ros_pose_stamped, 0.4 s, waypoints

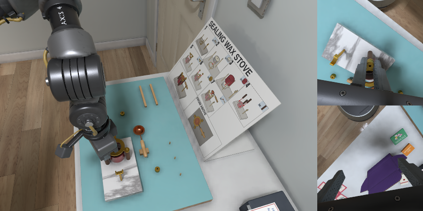R 450 -125 362, 0 0 -100, 36 93 0, 110. L 408 295 111, 0 0 -100, -51 86 0, 15. Base. Camera 512 15 663, 9 62 -78, 100 -9 4
right_pose: {position: {x: 0.4504, y: -0.1248, z: 0.3622}, orientation: {x: 0.185, y: 0.983, z: -0.001, w: 0.002}}
right_gripper: {position: 0.1100}
left_pose: {position: {x: 0.4079, y: 0.2951, z: 0.1113}, orientation: {x: 0.265, y: -0.964, z: 0.001, w: 0.002}}
left_gripper: {position: 0.0148}
base: {forward: 0.0000, left: 0.0000, turn_left: 0.000}

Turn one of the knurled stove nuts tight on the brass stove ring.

right_pose: {position: {x: 0.4505, y: -0.1248, z: 0.3624}, orientation: {x: 0.185, y: 0.983, z: -0.001, w: 0.002}}
left_pose: {position: {x: 0.4083, y: 0.2949, z: 0.1112}, orientation: {x: 0.188, y: -0.982, z: 0.001, w: 0.002}}
left_gripper: {position: 0.0078}
